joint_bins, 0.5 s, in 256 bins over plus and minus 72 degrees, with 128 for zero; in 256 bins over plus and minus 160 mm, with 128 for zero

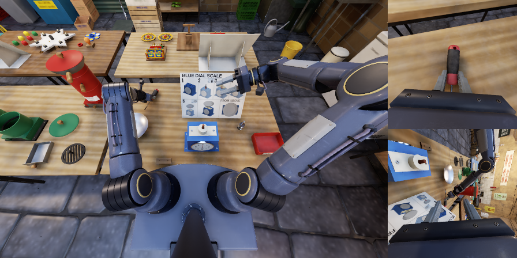R joints 14 26 5 94 43 73 -28, 480 -123 356, 1 89 -45, -2 45 89, 54. L joints 10 74 -27 56 73 30 84, 723 321 26, 60 -23 -77, -36 -93 0, 27. Torso joints 573. Base. Head 0 62. Camera 39 0 788, 47 0 -88, 0 -100 0

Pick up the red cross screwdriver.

128 128 128 128 128 128 128 125 126 124 127 131 126 129 131 1 128 128 128 128 128 128
